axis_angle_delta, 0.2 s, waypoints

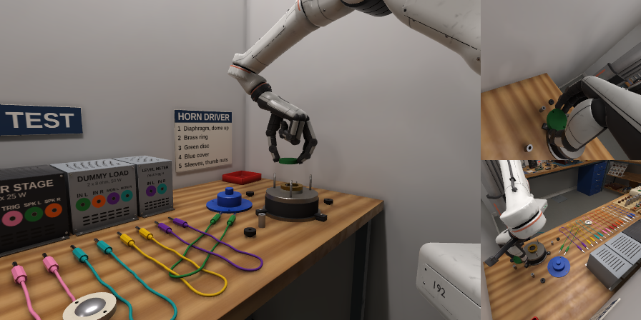R 308 -537 937, -1 2 -100, -95 30 1, 51, tips 22 29 177, 34 101 178, 9 102 178, -15 60 80, -31 59 72. Base. Camera 422 260 1038, 4 -99 -14, -100 -4 0

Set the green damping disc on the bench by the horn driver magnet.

position: -1.0 -4.9 -2.8; rotation: -0.95 -0.24 0.22 0.7; gripper: 3.6; thumb: 0.0 0.9 -0.2; index: -0.1 -0.5 -0.1; middle: 0.0 -0.5 -0.1; ring: 0.0 0.0 0.0; little: 0.1 0.0 0.0
base: 0.0 0.0 0.0
